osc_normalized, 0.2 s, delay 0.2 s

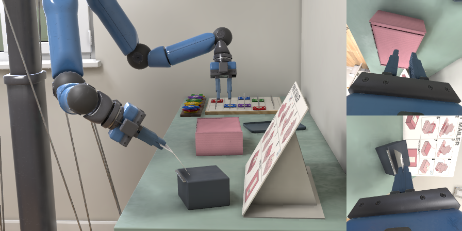R 395 -552 163, 79 22 -57, 55 13 82, 0. L 573 114 165, 0 -38 -93, 100 0 0, 29. Base. Camera 532 -1939 517, -7 98 -20, 100 6 -4

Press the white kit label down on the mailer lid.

[0.075, 0.314, 0.117, 0.008, 0.186, -0.038, 0.96, 0.000, 0.000, 0.000, 0.000, 0.000, 0.000, 0.39, 0.000, 0.000, 0.000]
